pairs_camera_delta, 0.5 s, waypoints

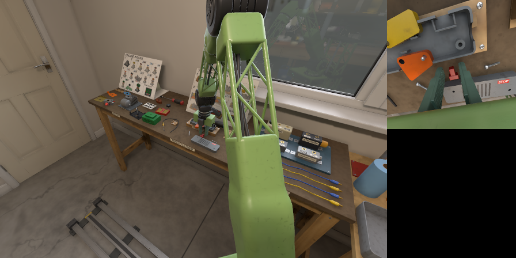R 59 31 1003, 0 79 61, 85 32 -42, 29. Head -12 38. Camera 652, 0 -79 -61

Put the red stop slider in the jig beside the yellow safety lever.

position x=-1 y=+9 z=+6 rotation rx=+0.1 ry=-0.1 rz=-0.1 grip=-1 | head pan=-0.1 tilt=+0.0
